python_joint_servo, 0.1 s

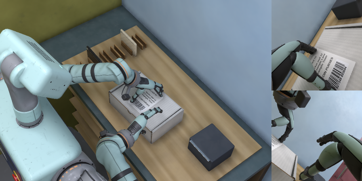R joints 25 28 -69 130 97 99 -138, 384 -36 160, 76 8 -64, 64 6 77, 81, tips 12 -11 103, 18 89 104, 4 89 105. L joints 32 26 -34 113 51 -100 63, 465 87 99, 5 -2 -100, -94 33 -5, 81, tips 14 22 98, 18 -90 104, 3 -93 104. Torso joints 331. Base. Camera -113 -625 1334, 36 49 -79, 81 -58 1
right.servo_j([0.439, 0.488, -1.206, 2.267, 1.686, 1.734, -2.407])
right.gripper.move(0.081)
right.move_thumb(0.012, -0.011, 0.103)
right.move_index(0.018, 0.089, 0.104)
right.move_middle(0.004, 0.089, 0.105)
left.servo_j([0.552, 0.457, -0.588, 1.980, 0.894, -1.746, 1.095])
left.gripper.move(0.081)
left.move_thumb(0.014, 0.022, 0.098)
left.move_index(0.018, -0.090, 0.104)
left.move_middle(0.003, -0.093, 0.104)
torso.move(0.331)
base.move(0.000, 0.000, 0.000)

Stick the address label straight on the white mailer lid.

right.servo_j([0.467, 0.645, -1.146, 2.351, 1.824, 1.708, -2.357])
right.move_thumb(0.012, -0.011, 0.104)
left.servo_j([0.537, 0.455, -0.592, 2.001, 0.860, -1.745, 1.114])
left.move_thumb(0.013, 0.012, 0.103)
left.move_middle(0.003, -0.090, 0.105)
